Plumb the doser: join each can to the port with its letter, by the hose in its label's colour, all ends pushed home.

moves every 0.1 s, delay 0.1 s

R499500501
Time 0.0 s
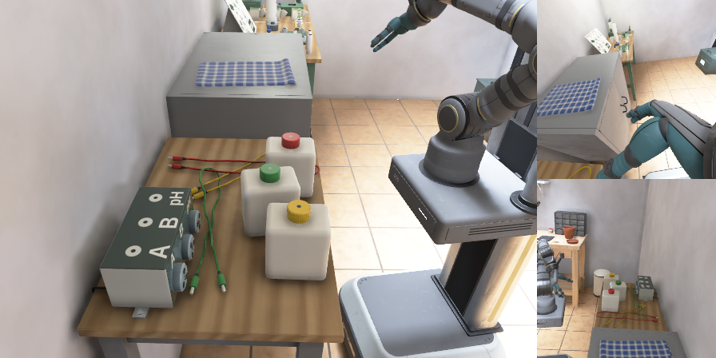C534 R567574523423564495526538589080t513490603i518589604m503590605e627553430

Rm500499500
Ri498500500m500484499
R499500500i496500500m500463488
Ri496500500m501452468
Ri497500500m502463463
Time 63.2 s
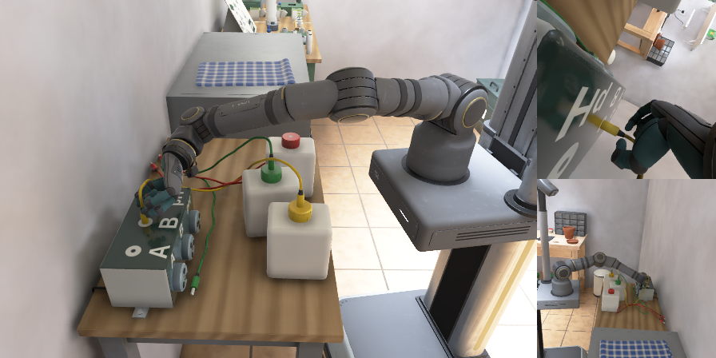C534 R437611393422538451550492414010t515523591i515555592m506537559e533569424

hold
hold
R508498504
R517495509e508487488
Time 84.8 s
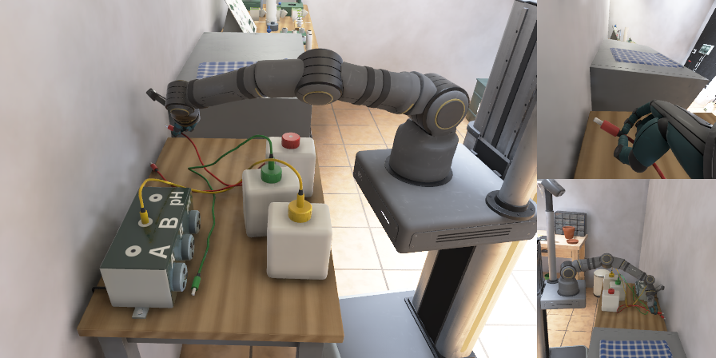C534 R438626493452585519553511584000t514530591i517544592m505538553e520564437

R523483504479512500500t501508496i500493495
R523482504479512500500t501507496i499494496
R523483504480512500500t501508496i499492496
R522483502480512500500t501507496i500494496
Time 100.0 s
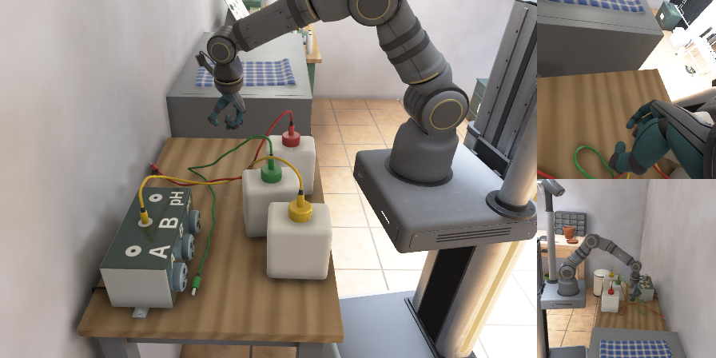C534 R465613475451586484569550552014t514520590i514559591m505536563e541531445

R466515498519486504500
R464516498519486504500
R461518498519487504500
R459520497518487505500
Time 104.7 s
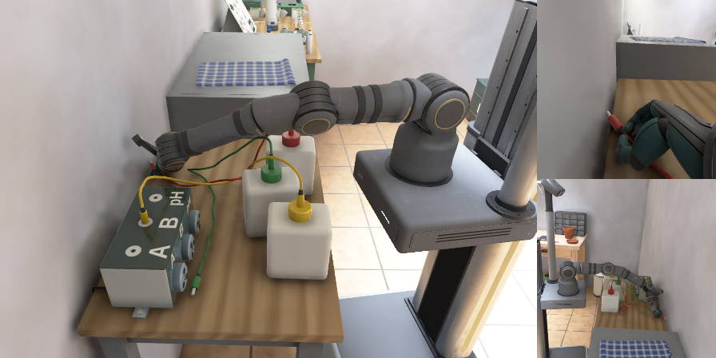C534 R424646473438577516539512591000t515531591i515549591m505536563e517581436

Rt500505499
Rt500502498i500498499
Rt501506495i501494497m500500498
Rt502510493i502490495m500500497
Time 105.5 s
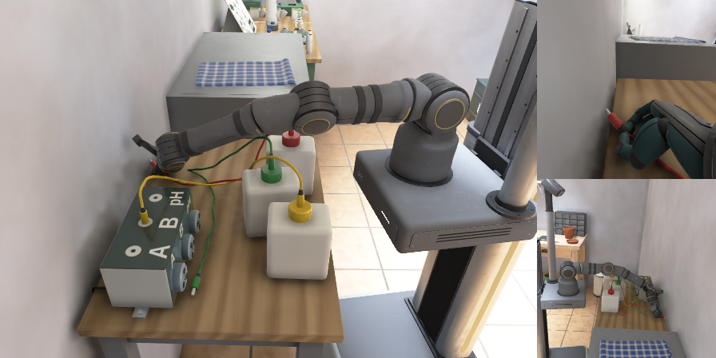C534 R424646473439577516540513591000t515533590i516548590m505537560e517581436

R512481497496503500500m500500497
R514476497493505500500t501509495i501492496
R516474497491506500500t501508496i501493497m500500497
R515476497491506499500t501505498i501496499
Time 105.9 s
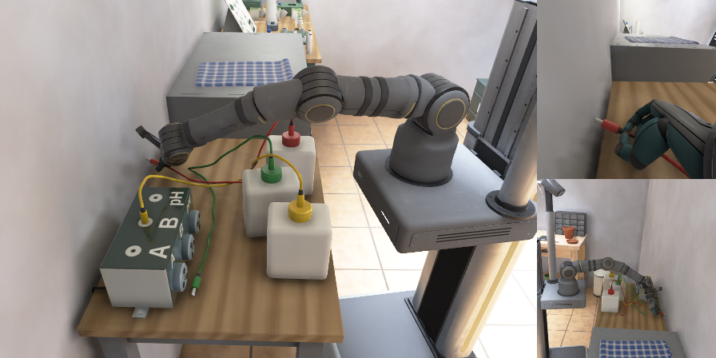C534 R428640472439578515542516589000t515534590i516547590m505537556e519571433

R512480498493505499500t501504498i501497499m500500498
R507488499495504499500m500501498
R503494500498502500500i500496498
hold
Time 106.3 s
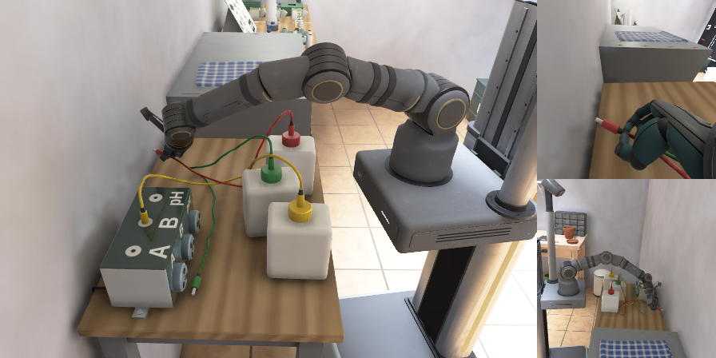C534 R432633471440579511548524584000t515533590i516548591m505537553e521562433

R500500500500500500500
Rt501505498
R500499500
R502491496503499498500
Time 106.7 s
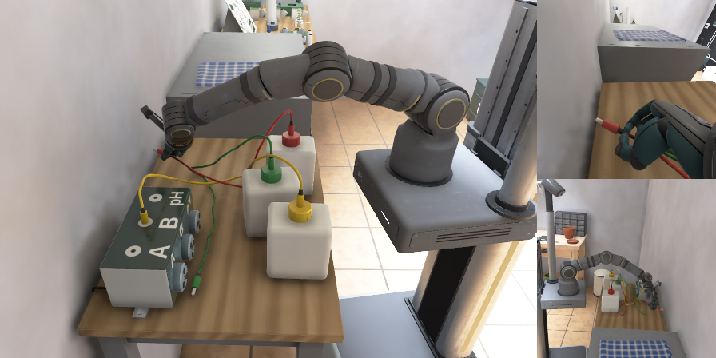C534 R432632471440579511549525584000t515533590i515548591m505538553e522561433

R504482490506497496500
R508475479510495493500
R512474471513493490500
R514477466515492488500
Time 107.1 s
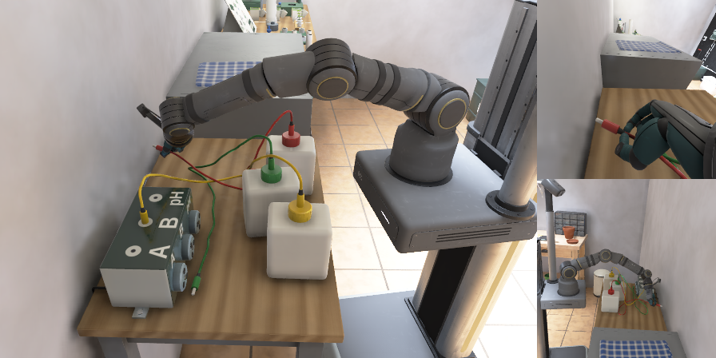C534 R434626466444582515546515587000t514533590i515548591m505538553e523559430

R514481465516491487500
R512483467516491487500t501506497i501495498e507501481
R510485470517491487500t501505497i501496498
R509486473516490486500
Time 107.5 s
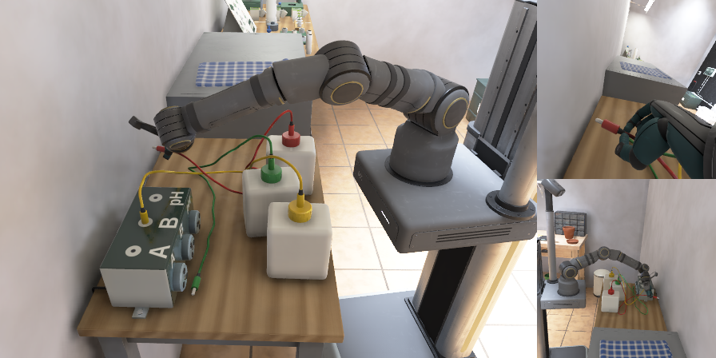C534 R439619454455586526537491593000t514533590i515548591m505538553e527558422

R508487476516490486500
R507487479515489486500t501505498
R506487481515489486500
R505487483514488486500
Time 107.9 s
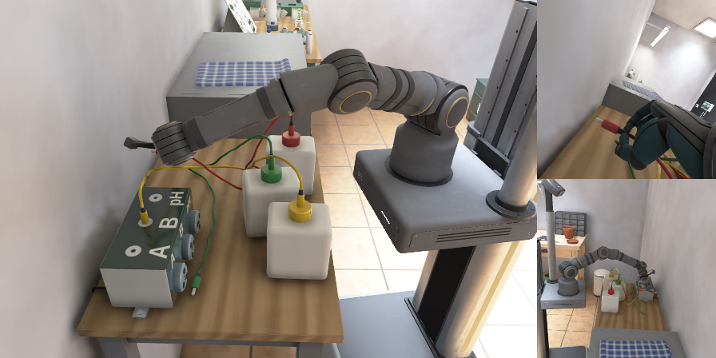C534 R442615446466586538521467592000t515533590i516548591m505538553e528560416

R505486484514488486500
R504486486514488486500
R503486487514488486500
R503487490513488485500
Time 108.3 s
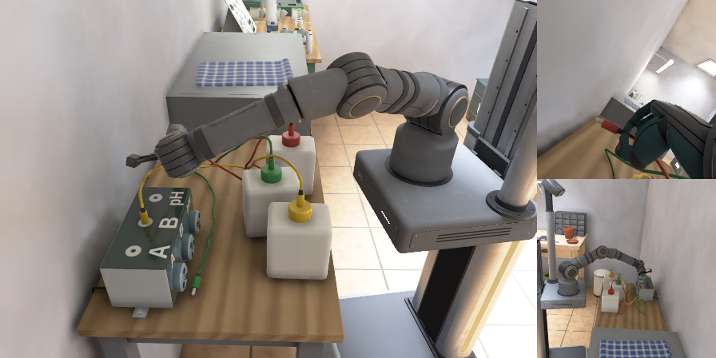C534 R444610440475584548500450587000t515533590i516548591m505538553e531560412

R503487490513487485500
R503486492512487485500
R502486492512487485500
R502487493511487485500
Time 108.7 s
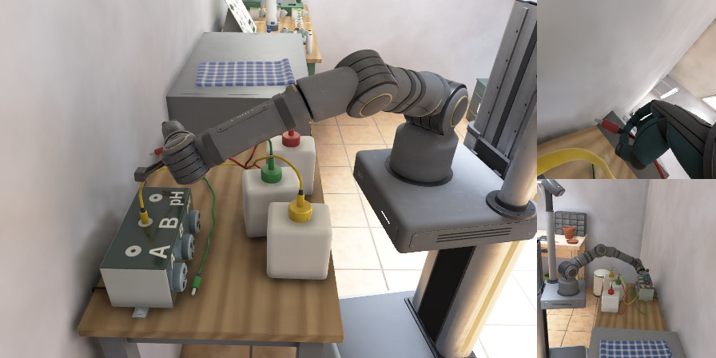C534 R445605437482579558476439576000t515533590i516548591m505538553e534558409

R502487494511486485500
R502488494510486485500
R502488495510486485500
R502488495510486485500
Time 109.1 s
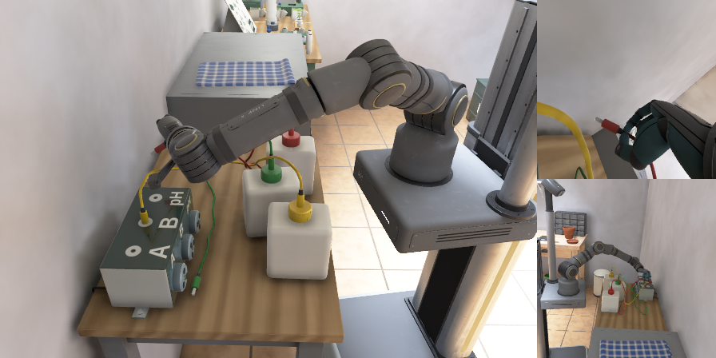C534 R446600434486574566452437561000t515533590i516548591m505538553e538553408

R502489495509485485500
R502489494509485485500
R502490494508485484500
R502491493508485484500
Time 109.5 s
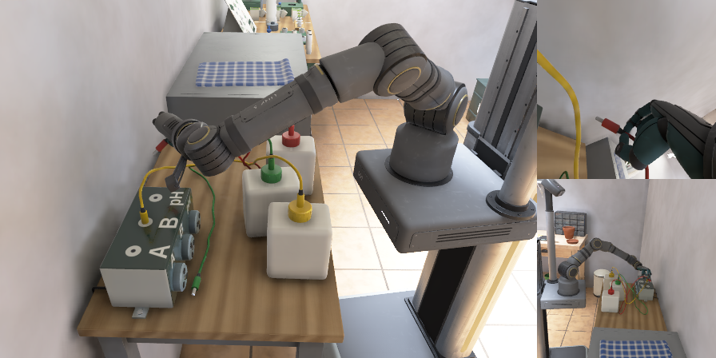C534 R447596432487569572431442543000t515533590i516548591m505538553e542548408

R503492492507484484500
R503494491506484485500
R503496490506483485500
R502498490506483485500
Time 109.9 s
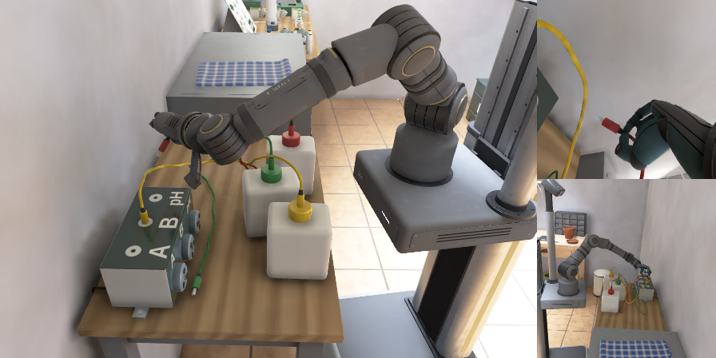C534 R448593429486565575414455523000t514533590i516548591m505538553e547541410

R502500490505483485500
R501502491504483485500
R500503491504482486500
R500503491504482486500
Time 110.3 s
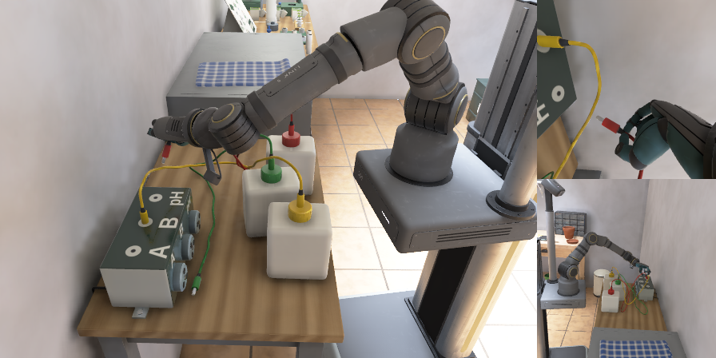C534 R448594425482563575404471501000t514533590i516548591m505538553e550536413

R500503491503481487500
R499504492502481487500
R499505493502480488500
R498505493502480489500
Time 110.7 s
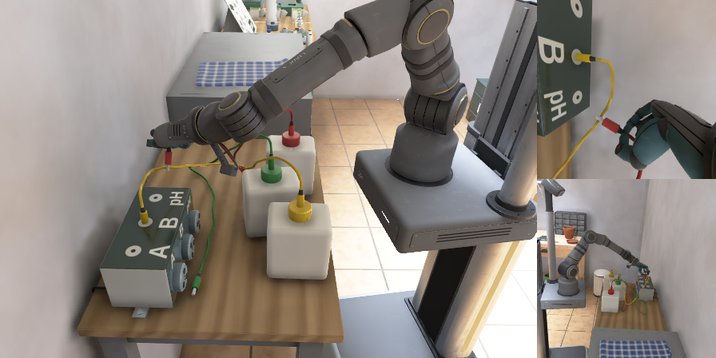C534 R448595422474564573403487477000t514533590i516548591m505538553e552532417

R498505494501479489500
R497505495501479490500
R497505495500478492500
R497504495500478494500
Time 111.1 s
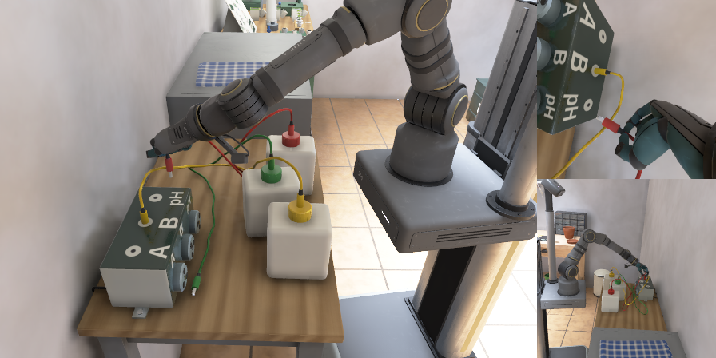C534 R447597419465566566412500453000t514533590i516548591m505538553e553529422

R497505496500478495500
R496504497500477496500
R496505497500477498500
R496504498499477500500
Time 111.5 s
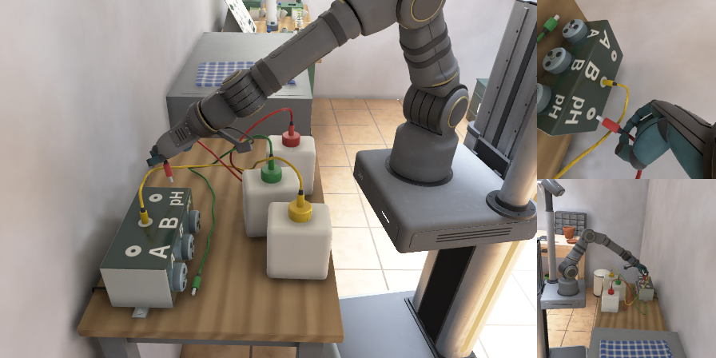C534 R445599417452569554429505430000t514533590i516548591m505538553e552527428

R496505498499477502500
R496506499500477503500
R496506499500477506500
R496505499501478508500
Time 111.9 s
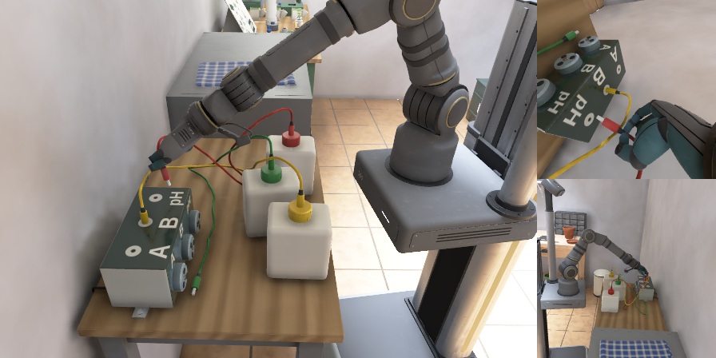C534 R443601416437567538451504413000t514533590i516548591m505538553e551527430

R496504500501479510500e493506493
R496503500501482510500
R497503500501485510500
R497502501501488510500
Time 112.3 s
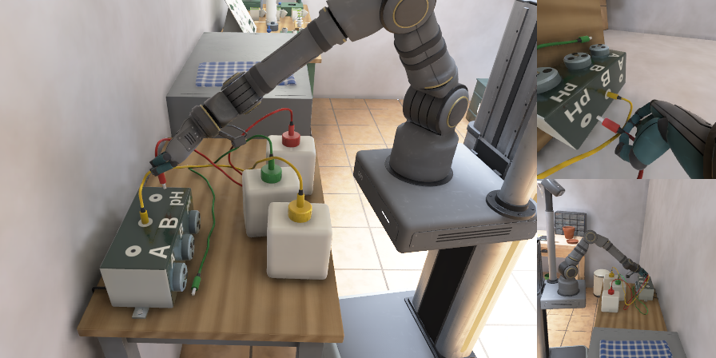C534 R441602415422558521474501403000t514533590i516548591m505538553e549529428

R497503501501489509500
R497502501501490509500
R498502501501491509500
R499501500501494507500
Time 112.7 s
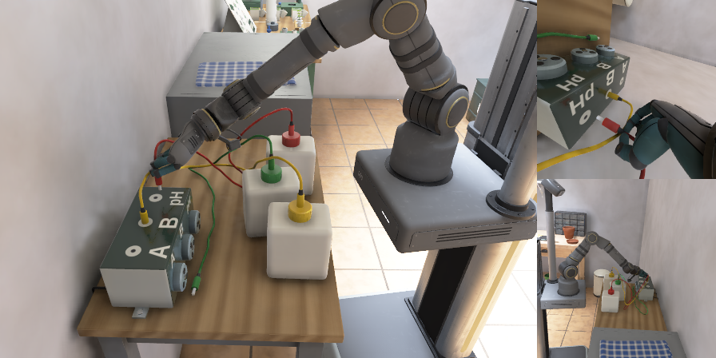C534 R440603414413549511487500401000t515533590i516548591m505538553e546531428

R499501500
hold
hold
hold
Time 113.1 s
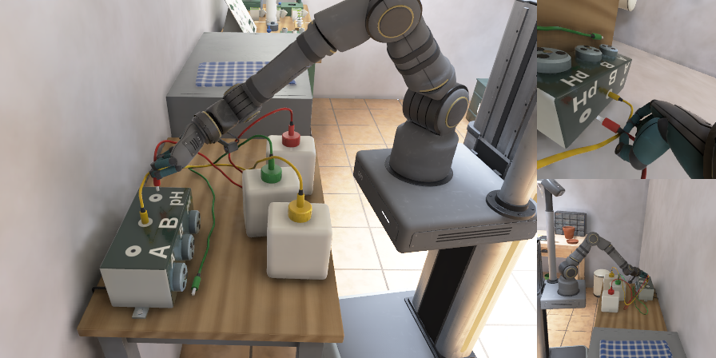C534 R440603414411544508491500400000t515533590i516548591m505538553e544532427

R496503501502500498500
R493506501504500497500
R492508501505500496500
R495508501504500497500
R497506501503500498500
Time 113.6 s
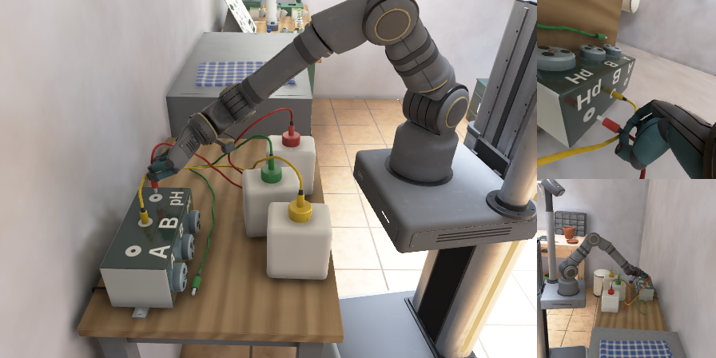C534 R438605414412547509491504400000t515533590i516548591m505538553e543533427

R499504501
hold
hold
R500500500
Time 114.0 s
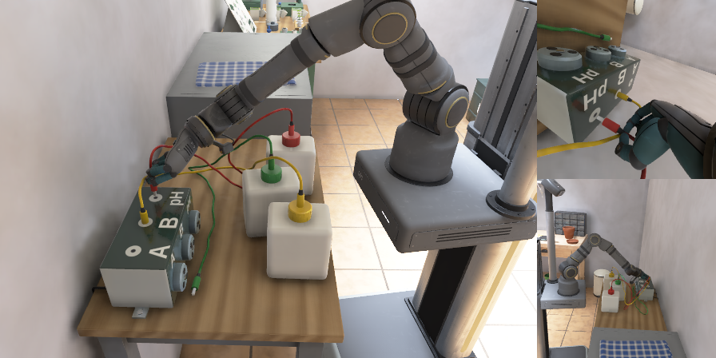C534 R437607415413548511492507401000t515533590i516548591m505538553e542534426

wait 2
R500500500
R500501500
R500503500
R500506501
R500508501
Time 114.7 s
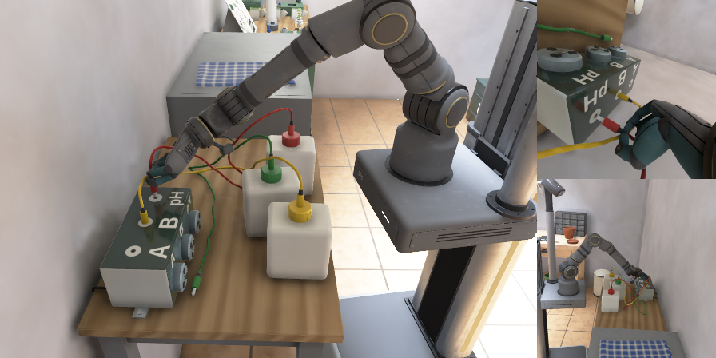C534 R438607414413548511492507401000t515533590i516548591m505538553e542535426

R500509501
R500507500
R500505500500500499500t501506497i501495498
Rt501507496i501493497
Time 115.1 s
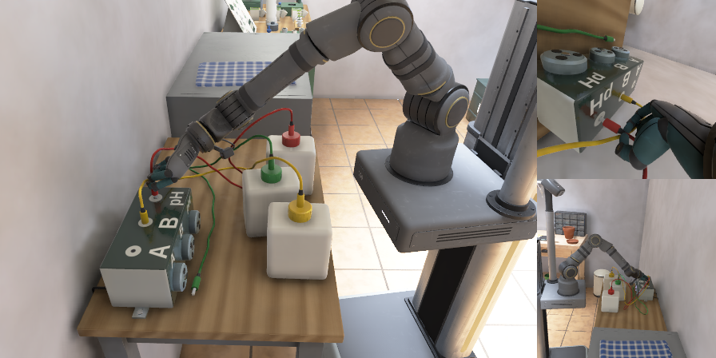C534 R438609414413548511491507401000t514533590i516548591m505538553e541536426

Rt501508495i501492496
Rt501509495
Rt502511494i502491495
R500502501i502490495
R500504501
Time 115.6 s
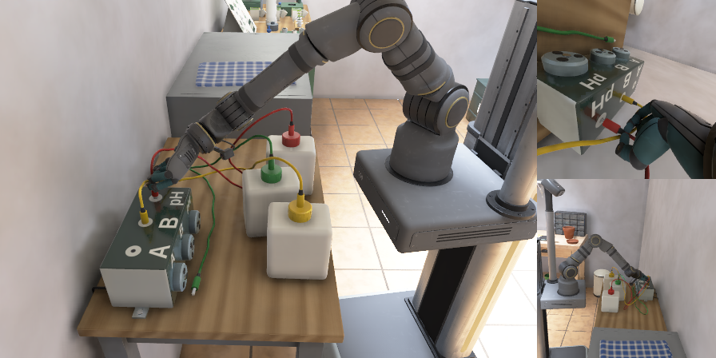C534 R438610414413548511491507401000t514534590i516548591m505538553e541536426

R499508501
R499510501
R499513502
R499514502i501490494
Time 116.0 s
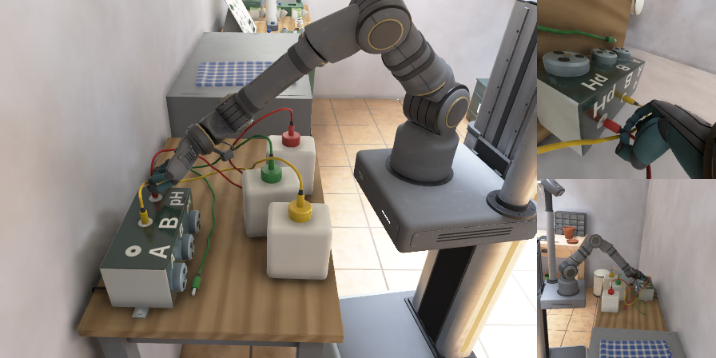C534 R438611414413548510491506401000t514534590i516548591m505538553e540536426

R499516502
R498515501
R499516502
hold
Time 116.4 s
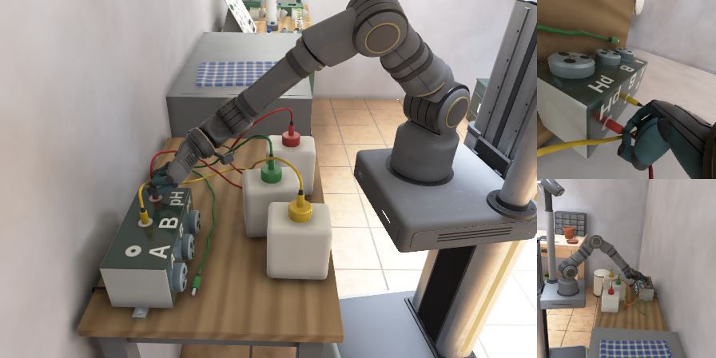C534 R437613414413548510491506401000t511535588i515549591m505538553e539538425

hold
hold
R500506499
R501499498t505509496i502489495
R501496497t504504498i501493496m500500502
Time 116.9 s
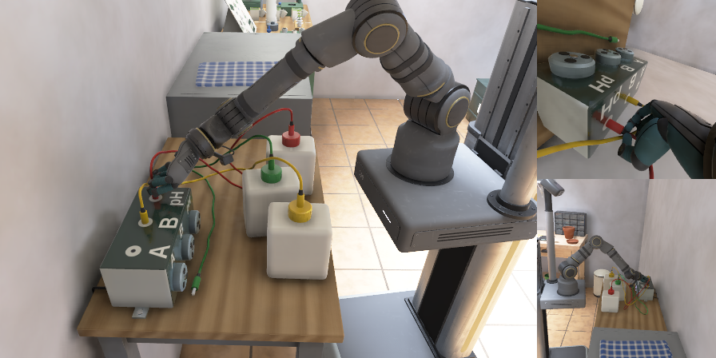C534 R437613415413548510491505401000t511535588i515549591m505538553e539538425

R501496498t503496501i500501499m500500505
Rt502489503i499507500m500499509
R500498499t502489503i499508501
Rt501491501
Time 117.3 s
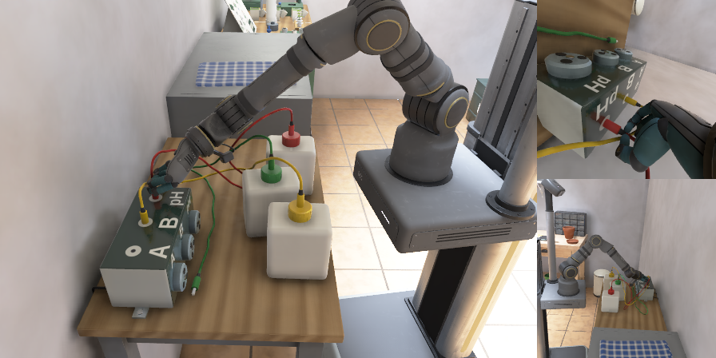C534 R437612414413549511492507401000t514531590i515550591m505537557e540537426

Rt501496499
Rt500499499m500500501
R501499500t500498500i500503500
R506493496t499492501i499508500
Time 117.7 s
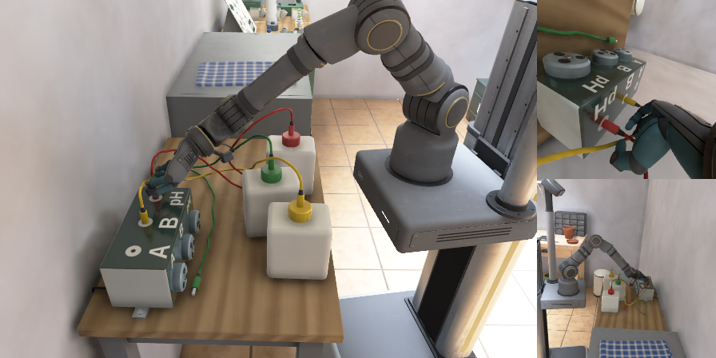C534 R437612414413548511492507401011t515523590i514556592m505537562e540537426

R511485491499501500500t498487501i498513500
R515476487496504497500t498484506i498516506
R517471485492508493500t499485508i499514508
R515472485489511490500i500509507
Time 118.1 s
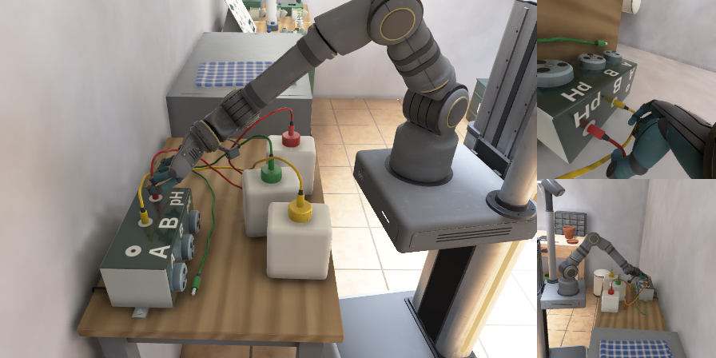C534 R441606410414550512489504401032t513509594i512571596m505537562e544533426

R512475487488514489500
R509479490487515489500
R508480491488516489500
R508480490488517490500
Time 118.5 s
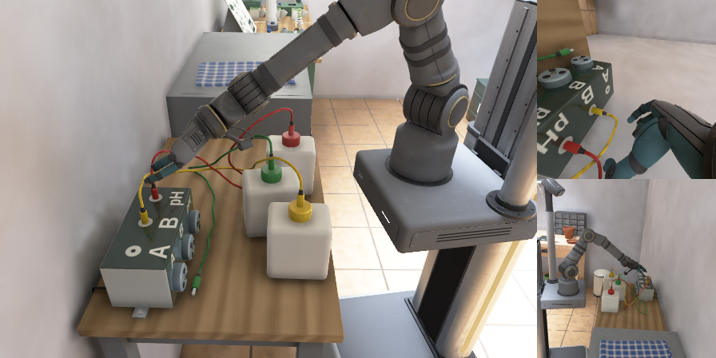C534 R446598406424563517472492404043t513501599i513577600m505537562e552527429

R508481490488518491500
R509482489488519492500
R509483490489519492500
R511484488489519493500
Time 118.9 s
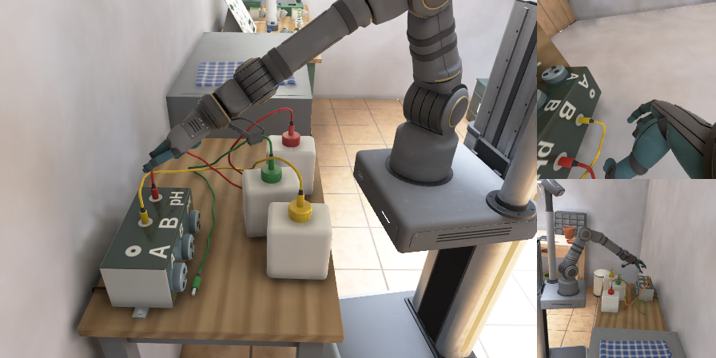C534 R450591402436574522450482415043t513501599i513577600m505537562e558523431

R512487489489520493500
R514492487489520494500
R514495487490520495500
R514500486490520496500e517504475
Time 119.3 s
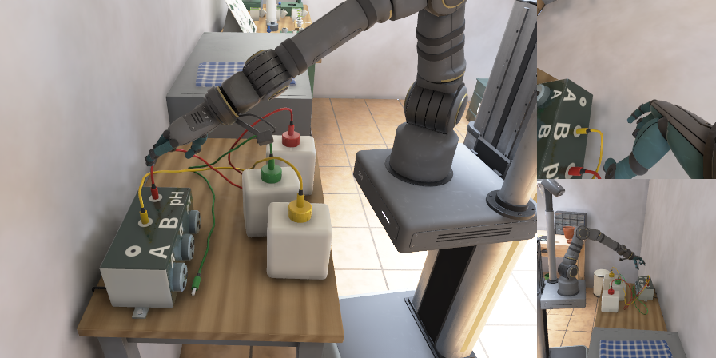C534 R455588397449582526429477433043t513501599i513577600m505537562e563522429

R514504487490521497500e514506476
R513508488491521498500e512508474
R511511489491521498500
R510514489490521499500
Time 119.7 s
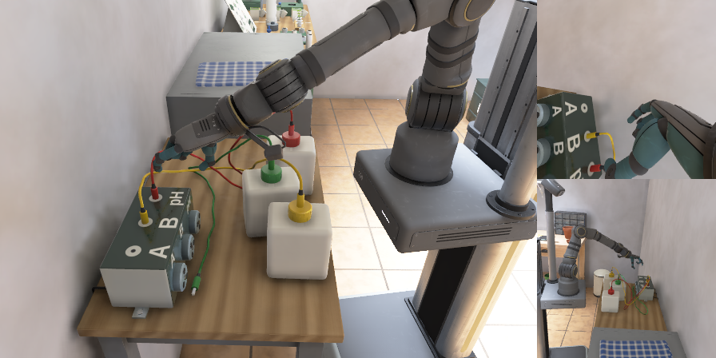C534 R460589393459587527414473456043t513501599i513577600m505537562e568524420

R509516490490522499500
R508517491490522500500
R507517492490521500500
R506517492490521501500
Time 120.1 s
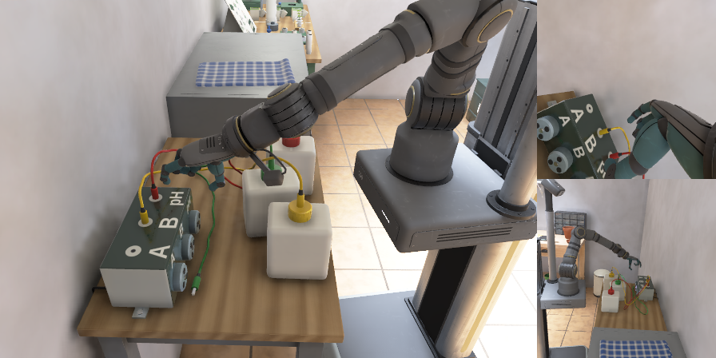C534 R463595389467591526406470485043t513501599i513577600m505537562e571529410

R505517492490521502500
R504518493490521502500
R504518493490520503500
R504518494489520503500
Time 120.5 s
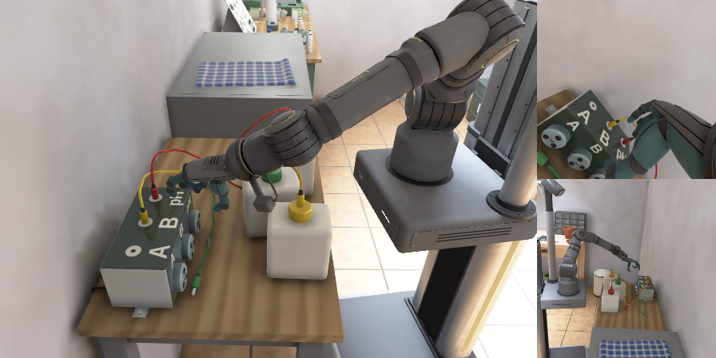C534 R466602386471593522406468513043t513501599i513577600m505537562e571535402

R503518494489520504500
R502518494488520504500
R502518494489520504500
R502518494488519504500
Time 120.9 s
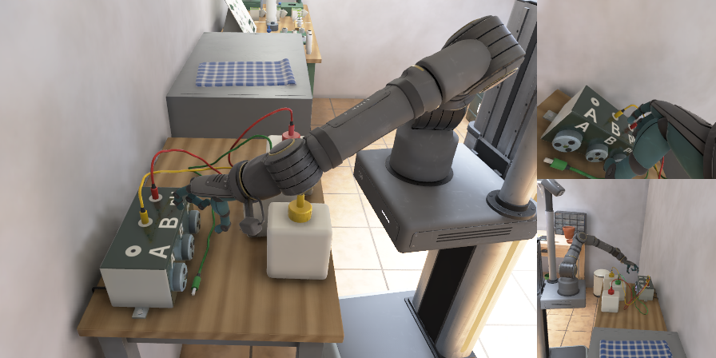C534 R467608383471594517415467541043t513501599i513577600m505537562e571542396

R502518494488519505500
R501517495488519506500
R500517495488519506500
R500517495487518506500
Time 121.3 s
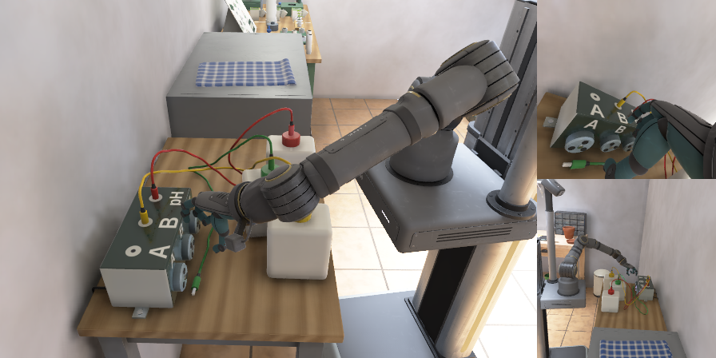C534 R467615380468594510430470564043t513501599i513577600m505537562e569549391

R500517495486517506500
R500517495486517507500
R499517495486517507500
R499517496486517507500
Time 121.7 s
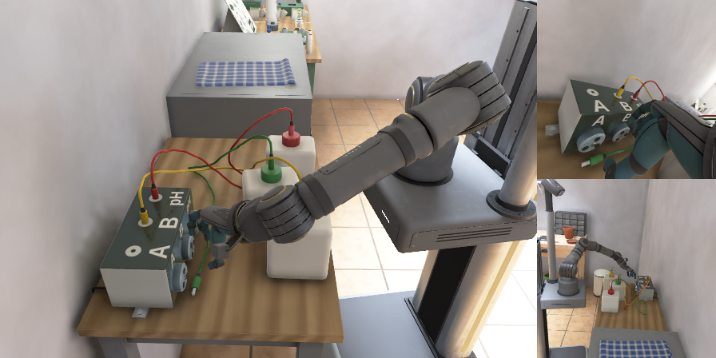C534 R467621378462592502448477582043t513501599i513577600m505537562e567555389

R499516496485516507500
R499516497486515508500
R499515497486514507500
R499513498488512506500
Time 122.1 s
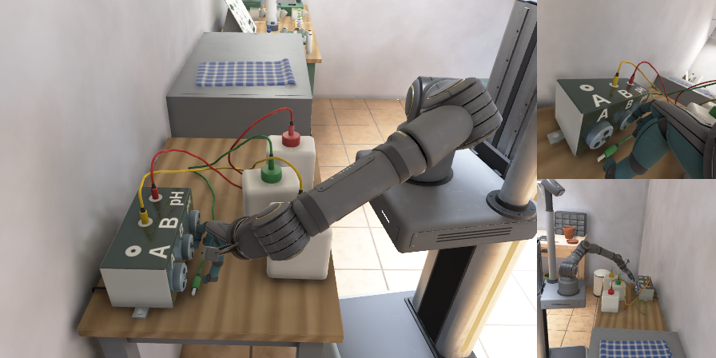C534 R467627376452588494468488594043t513501599i513577600m505537562e565560387

R499510499490510505500
R500508500493507504500
R500505500494505503500
R500503501
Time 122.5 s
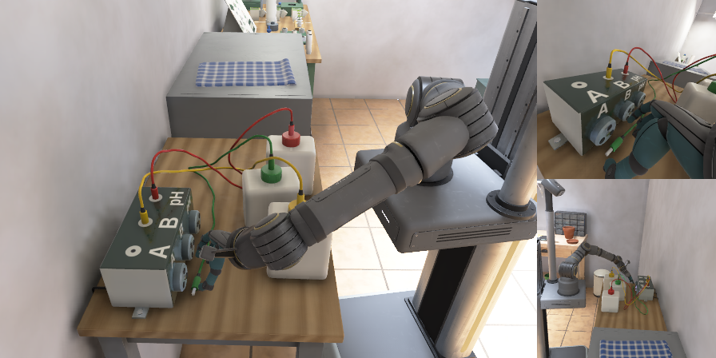C534 R466631375446584490480498598043t513501599i513577600m505537562e564564386

hold
hold
hold
R497505501
R495510501
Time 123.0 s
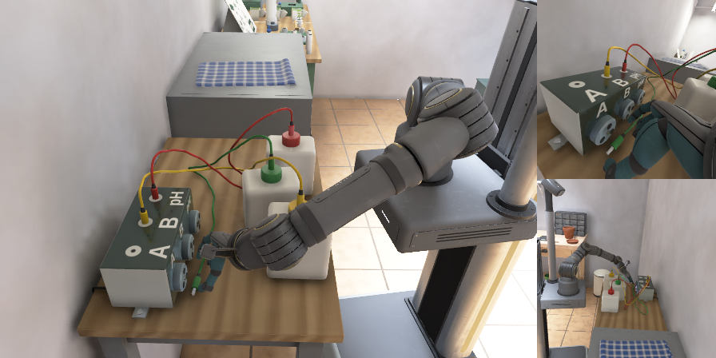C534 R466631375445583489481500598043t513501599i513577600m505537562e564564386

R492517501
R492520502
R492522502
R494521502
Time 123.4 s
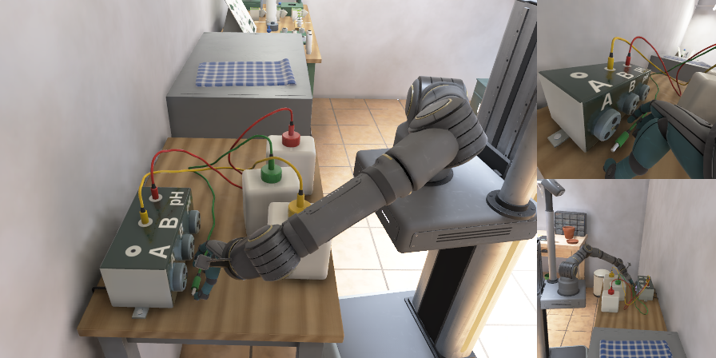C534 R464638375445583489481500598043t513501599i513577600m505537562e562568386

R495517501
R496513501
hold
R499503501
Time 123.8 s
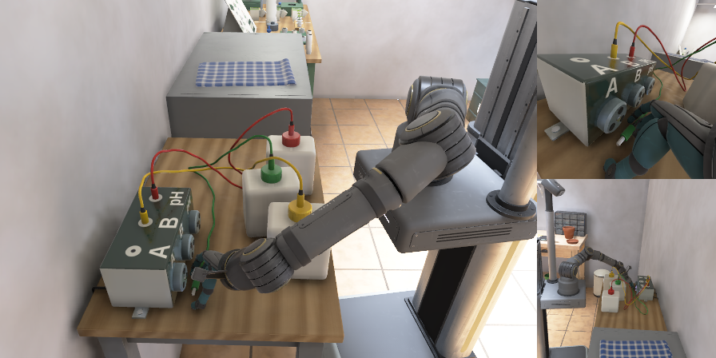C534 R462644376445583489481500598043t513501599i513577600m505537562e559573386

hold
R500501500500500500500
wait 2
R505502498
R511503495t499500501
R517503493i499500500
